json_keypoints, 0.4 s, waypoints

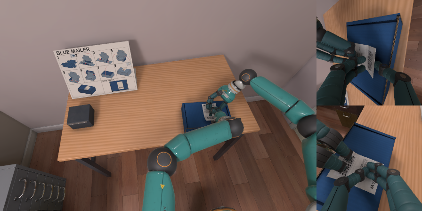R 600 -243 95, 4 59 -81, 99 10 12, 0, tips 0 -7 145, 12 2 146, -12 -1 143. L 532 -224 101, 55 -18 -82, -78 24 -58, 18, tips 0 19 145, 12 -16 147, -12 -16 146. Base. Camera 246 139 880, 50 -14 -85, -34 -94 -5
{"right": {"points": [595.0, -314.0, 191.5, 589.8, -244.2, 93.6, 609.5, -242.1, 96.1], "thumb": [0.0, -7.2, 144.5], "index": [11.5, 2.4, 146.2], "middle": [-11.5, -0.5, 142.9]}, "left": {"points": [465.6, -202.5, 199.1, 517.1, -219.1, 90.4, 546.4, -228.1, 112.1], "thumb": [0.0, 18.9, 145.4], "index": [11.5, -15.7, 146.5], "middle": [-11.5, -15.9, 146.2]}, "base": [0.0, 0.0, 0.000]}

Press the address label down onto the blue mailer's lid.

{"right": {"points": [593.7, -316.3, 179.4, 587.4, -247.4, 80.9, 607.2, -245.3, 83.0], "thumb": [0.0, -6.2, 144.5], "index": [11.5, 2.2, 145.3], "middle": [-11.5, 3.2, 145.7]}, "left": {"points": [461.4, -201.8, 201.4, 511.8, -218.3, 92.1, 541.8, -227.6, 114.0], "thumb": [0.0, 19.3, 145.1], "index": [11.5, -16.2, 146.6], "middle": [-11.5, -16.1, 146.2]}}
